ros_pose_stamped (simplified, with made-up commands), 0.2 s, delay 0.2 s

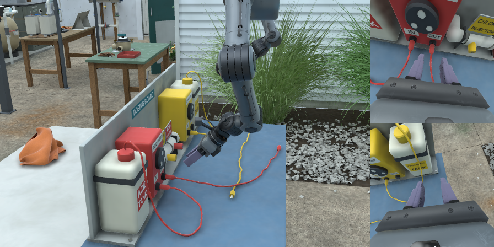R 128 -446 277, 71 -3 -70, -4 -100 0, 40. L 198 295 156, 72 -2 -69, -3 -100 0, 40. Base. Camera -60 1636 810, 19 -92 -35, -98 -19 -2
right_pose: {position: {x: 0.1285, y: -0.4456, z: 0.2774}, orientation: {x: 0.922, y: -0.017, z: 0.386, w: 0.006}}
right_gripper: {position: 0.0403}
left_pose: {position: {x: 0.1979, y: 0.2955, z: 0.1559}, orientation: {x: 0.920, y: -0.014, z: 0.391, w: 0.005}}
left_gripper: {position: 0.0403}
base: {forward: 0.0000, left: 0.0000, turn_left: 0.000}

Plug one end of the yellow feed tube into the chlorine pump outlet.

right_pose: {position: {x: 0.1283, y: -0.4455, z: 0.2773}, orientation: {x: 0.923, y: -0.017, z: 0.385, w: 0.007}}
left_pose: {position: {x: 0.1984, y: 0.2954, z: 0.1557}, orientation: {x: 0.920, y: -0.014, z: 0.392, w: 0.005}}
base: {forward: 0.0000, left: -0.0121, turn_left: -0.001}
